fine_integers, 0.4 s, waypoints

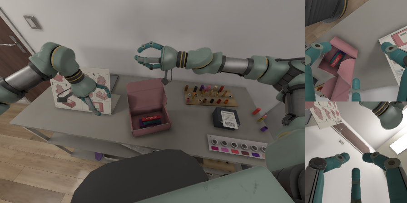R 551 -72 429, 45 89 -5, -18 15 97, 30, tips 0 -23 147, 19 11 147, -20 11 146. L 507 150 243, -2 -18 -98, 42 89 -18, 104, tips 0 60 147, 52 -30 147, -52 -30 147. Base. Head -13 49. Camera 103 -19 664, 64 -15 -75, -23 -97 0
55068,-7179,42852,2378,19729,17760,2968,0,-2313,14691,1949,1138,14658,-1995,1108,14644,50687,14988,24290,6753,30385,-2873,10405,0,6017,14657,5196,-2995,14686,-5188,-3000,14671,0,0,0,-2301,8487

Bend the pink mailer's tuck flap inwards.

59036,-4336,41131,10088,20024,19648,2994,0,-2295,14686,1983,1147,14669,-2024,1126,14655,50680,15028,24283,6751,30383,-2879,10448,0,6037,14654,5266,-2986,14666,-5226,-3011,14668,-1,0,1,-2298,8487
